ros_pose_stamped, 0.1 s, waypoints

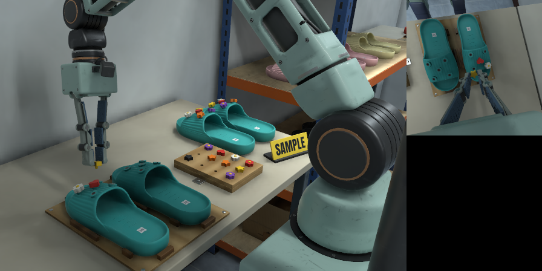R 520 80 107, -28 20 -94, -2 98 22, 20. Base. Camera -152 570 535, 57 -71 -42, -77 -64 5
pose: {position: {x: 0.5203, y: 0.0802, z: 0.1074}, orientation: {x: 0.026, y: -0.984, z: -0.107, w: 0.138}}
gripper: {position: 0.0201}
base: {forward: 0.0000, left: 0.0000, turn_left: 0.000}

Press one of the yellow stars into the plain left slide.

pose: {position: {x: 0.5121, y: 0.0837, z: 0.0914}, orientation: {x: 0.027, y: -0.984, z: -0.106, w: 0.138}}
gripper: {position: 0.0000}
base: {forward: -0.0001, left: 0.0002, turn_left: 0.000}
